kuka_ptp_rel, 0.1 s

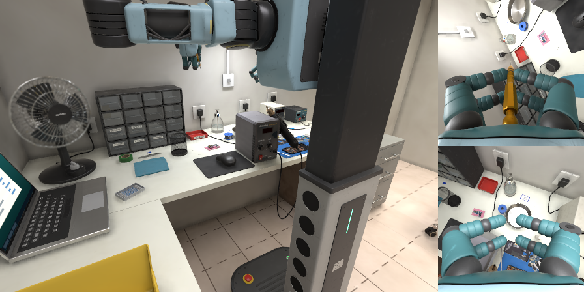R joints 44 49 -44 124 46 -79 125, 521 -142 1079, 59 24 -77, 37 -93 0, 13, tips 19 -14 109, 19 14 109, -19 14 109, -19 -14 109. L joints 83 84 -71 135 -93 56 -164, 460 199 1170, 55 -42 -72, -57 44 -69, 4, tips 19 10 109, 19 -11 109, -19 -5 108, -19 6 107. Torso joints 787. Base. Camera -446 548 1214, 83 -41 -39, -45 -89 -2

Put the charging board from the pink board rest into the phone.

R: PTP_REL {A1 -0.06, A2 0.10, A3 0.06, A4 0.01, A5 0.06, A6 0.09, A7 -0.04}
R: GRIP(12.8)
L: PTP_REL {A1 0.02, A2 -0.11, A3 0.01, A4 0.01, A5 -0.09, A6 0.08, A7 0.13}
L: GRIP(0.0)
SET_base({forward 9.6, left 24.2, turn_left 0.08})
